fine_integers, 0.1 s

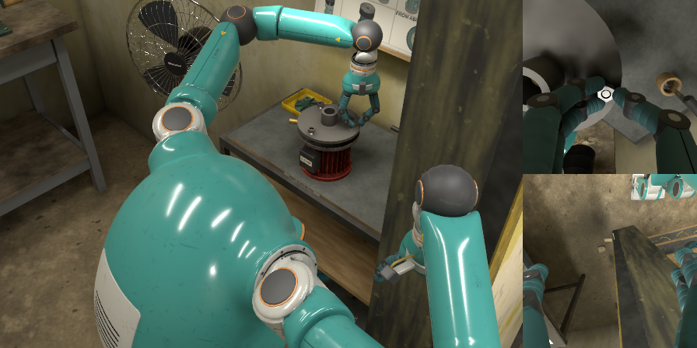R 182 -344 301, 0 0 -100, 0 100 0, 126, tips 0 -75 146, 12 74 147, -12 74 147. L 524 203 177, -1 0 -100, 80 -60 -1, 7, tips 0 11 145, 12 -13 147, -12 -12 146. Base. Camera -272 -660 1024, 38 64 -66, 85 -53 -3
18160,-34415,30115,-12,31399,1,12610,0,-7488,14559,1152,7362,14674,-1151,7362,14674,52410,20335,17687,-28029,-14045,83,706,0,1136,14512,1152,-1333,14651,-1151,-1226,14603,0,0,0

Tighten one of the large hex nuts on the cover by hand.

18192,-34412,30098,-10,31405,1,12610,0,-7487,14559,1152,7361,14675,-1152,7361,14675,52379,20236,17708,-30656,-6495,39,0,0,479,14227,1151,-540,14351,-1151,-798,14488,-14,-13,-3
